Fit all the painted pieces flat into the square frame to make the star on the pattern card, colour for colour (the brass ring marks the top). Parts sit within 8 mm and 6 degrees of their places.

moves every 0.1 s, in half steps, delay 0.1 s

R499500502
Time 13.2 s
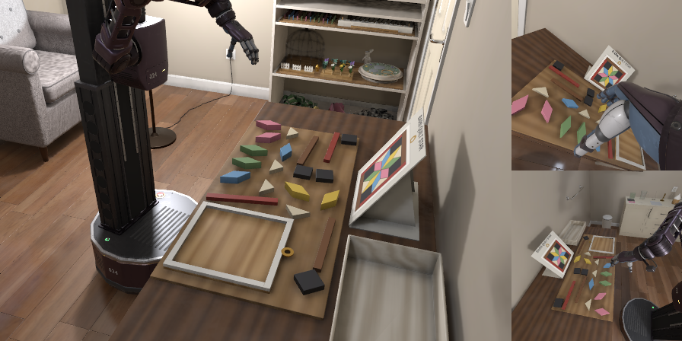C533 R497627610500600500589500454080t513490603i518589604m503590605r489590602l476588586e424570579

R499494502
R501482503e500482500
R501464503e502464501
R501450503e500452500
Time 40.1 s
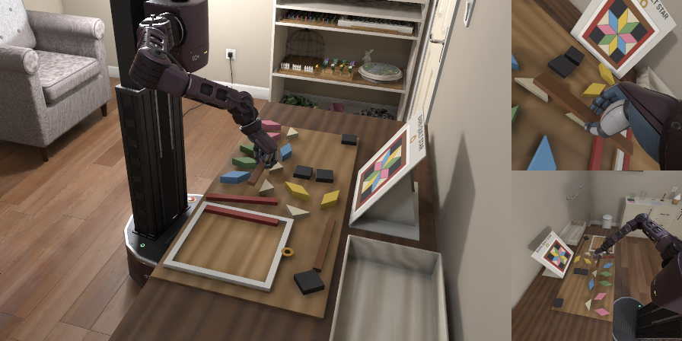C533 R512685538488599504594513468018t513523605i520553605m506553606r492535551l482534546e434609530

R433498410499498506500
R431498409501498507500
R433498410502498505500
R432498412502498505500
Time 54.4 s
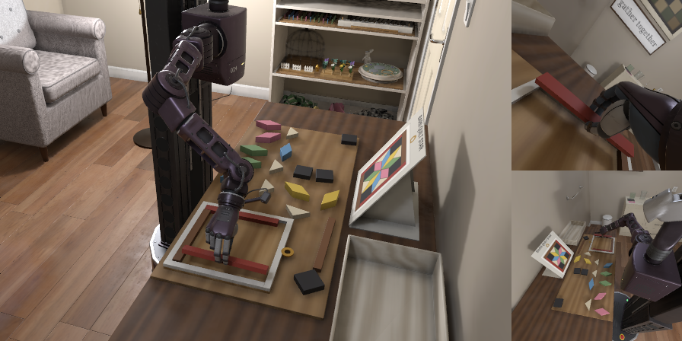C533 R491693450493597478473477407018t513523604i520554606m505554605r491534551l482533546e451616511

hold
R504500500500500500500
R504500500
hold
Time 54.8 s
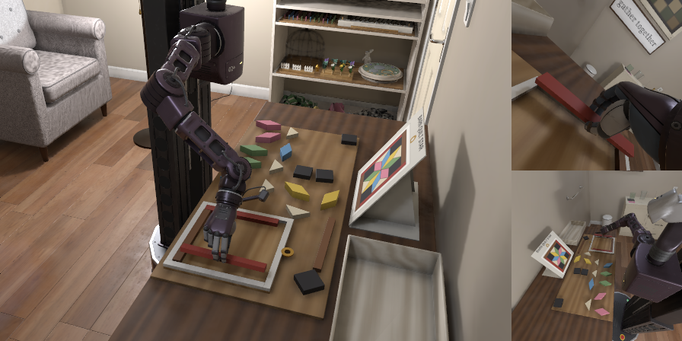C533 R491693451494597478473477407018t513523604i520554606m505554605r491534551l482533546e451616511

hold
R501512503497498501500
R502526501495496502500e511516500
R502530501495496502500t499505499e511520500
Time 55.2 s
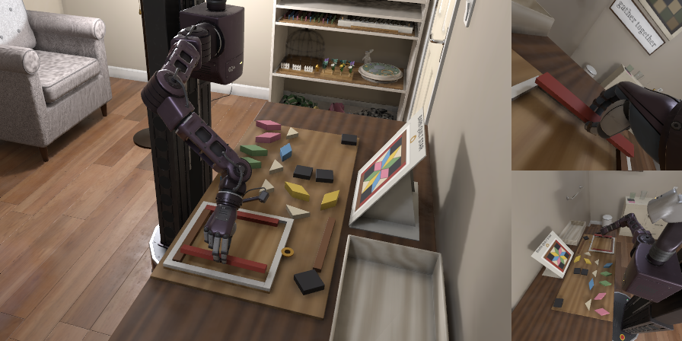C533 R491695451494597476474475407018t513523604i520554606m505554605r491534551l482533546e453618511

R499526502e512522499
R501520503e509518500
R501514503
R499508502
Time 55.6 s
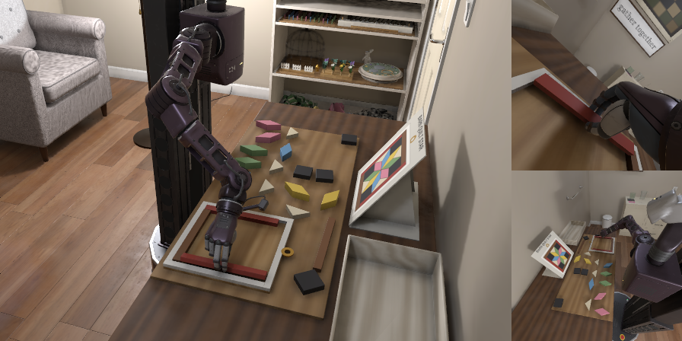C533 R491700451493597475475474407018t512523604i520554606m505554605r491534551l482533546e454621511

R500506500t500504499m500498499
Rt500501500i500499500m500499500
Rt500499500i500501500m500501500
Rt500497500i500504500m500504500
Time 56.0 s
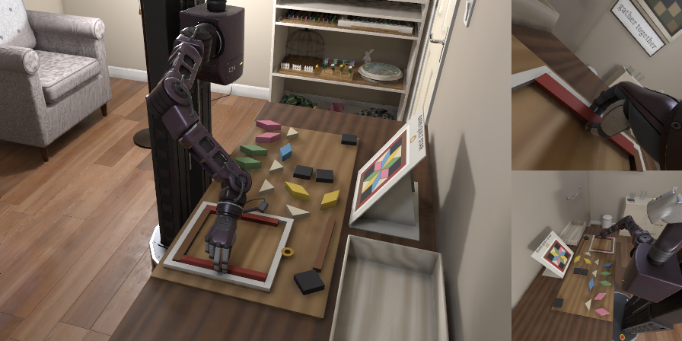C533 R491701450493597475475474407019t512522605i520554606m505554605r491534551l482533546e455621511

Rt500497500m500504500
Rt500498500i500504500
Rr500500502l500500501
Rt501500500i500501500l500499502
R499498502r500500503
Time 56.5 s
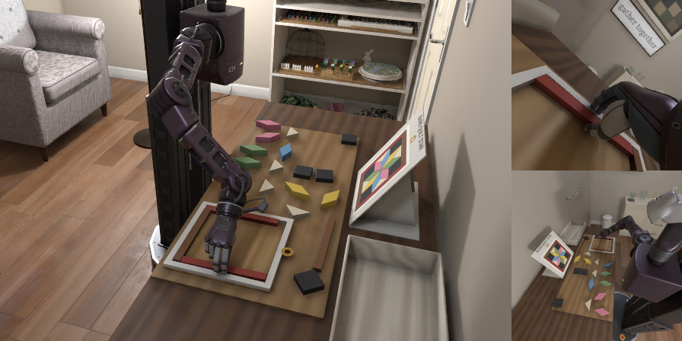C533 R491701450493597475475474407026t512520605i520559606m505558605r491534552l482533547e455621511

R499498497l501499502
R498498495r500500502
R498498495
R499498497t500501500l500500501
